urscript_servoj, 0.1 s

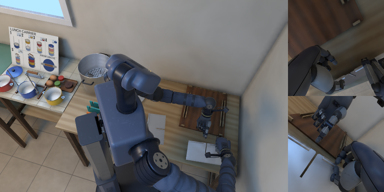R joints 54 36 -91 74 -57 16 114, 563 -84 66, 14 25 -96, 46 84 29, 0, tips 17 37 106, 18 58 108, 6 45 63, -10 42 56, -22 41 51. L joints 38 7 -41 67 46 -91 97, 517 -12 93, -37 -73 -57, -27 -50 82, 27, tips 15 -18 124, 15 -76 126, 6 -44 75, -10 -40 66, -21 -39 60. Torso joints 878. Base. Camera -55 -466 1325, 21 56 -80, 94 -33 1
servoj([0.9511, 0.6332, -1.5918, 1.3001, -1.0020, 0.2819, 1.9968]) # right
rq_move(255) # right
set_thumb([0.017, 0.037, 0.106]) # right
set_index([0.018, 0.058, 0.108]) # right
set_middle([0.006, 0.045, 0.063]) # right
set_ring([-0.010, 0.042, 0.056]) # right
set_little([-0.022, 0.041, 0.051]) # right
servoj([0.6605, 0.1154, -0.7132, 1.1698, 0.8062, -1.5879, 1.6866]) # left
rq_move(183) # left
set_thumb([0.015, -0.018, 0.124]) # left
set_index([0.015, -0.076, 0.126]) # left
set_middle([0.006, -0.044, 0.075]) # left
set_ring([-0.010, -0.040, 0.066]) # left
set_little([-0.021, -0.039, 0.060]) # left
set_torso([0.878])
set_base([0.000, 0.000, 0.0000])

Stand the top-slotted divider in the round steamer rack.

servoj([0.9427, 0.6324, -1.5791, 1.2973, -0.9956, 0.2878, 1.9875]) # right
rq_move(254) # right
set_thumb([0.019, 0.052, 0.097]) # right
set_index([0.022, 0.043, 0.099]) # right
set_ring([-0.010, 0.041, 0.057]) # right
set_little([-0.021, 0.041, 0.051]) # right
servoj([0.6601, 0.1156, -0.7135, 1.1713, 0.8051, -1.5882, 1.6883]) # left
rq_move(181) # left
set_thumb([0.014, -0.017, 0.124]) # left
set_middle([0.006, -0.044, 0.074]) # left
set_little([-0.021, -0.039, 0.059]) # left
set_base([0.000, 0.000, -0.0004])
